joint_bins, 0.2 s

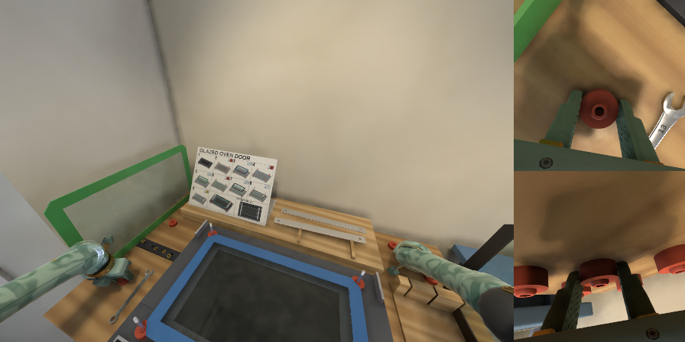R joints 58 40 -87 30 44 -43 -75, 559 -626 6, 36 -62 -70, 86 50 0, 37. L joints 41 57 -55 69 82 -63 32, 493 489 7, 24 3 -97, 10 -99 0, 37. Torso joints 366. Base. Head 0 30. Camera 146 0 658, 87 0 -50, 0 -100 0

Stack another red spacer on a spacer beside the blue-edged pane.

128 128 128 129 128 128 129 75 128 128 128 128 128 128 128 75 128 128 128 128 128 128
